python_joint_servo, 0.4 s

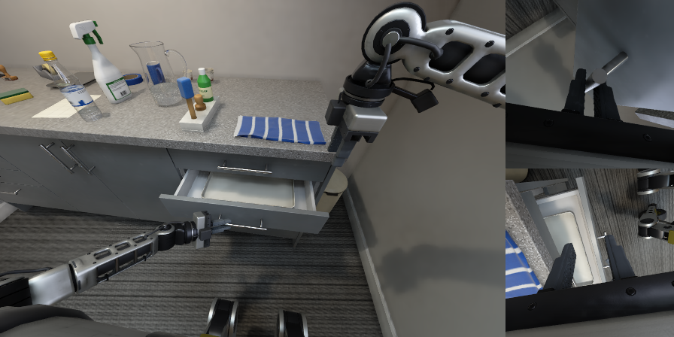R joints 94 37 -80 103 -83 102 -23, 424 -132 384, 0 0 -100, -100 -1 0, 38. L joints 4 44 -47 84 -38 22 -173, 391 144 35, 50 -76 -41, 64 1 77, 12. Torso joints 372. Base. Head 8 46. Camera 120 11 630, 69 10 -72, 14 -99 0
right.servo_j([1.649, 0.641, -1.393, 1.805, -1.455, 1.778, -0.396])
right.gripper.move(0.038)
left.servo_j([0.073, 0.769, -0.825, 1.469, -0.660, 0.391, -3.022])
left.gripper.move(0.012)
torso.move(0.372)
base.move(0.000, 0.000, 0.000)
head.move(0.138, 0.804)

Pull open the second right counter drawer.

right.servo_j([1.649, 0.640, -1.393, 1.806, -1.456, 1.778, -0.394])
left.servo_j([-0.270, 0.779, -0.603, 1.655, -0.804, 0.386, -3.036])
left.gripper.move(0.000)
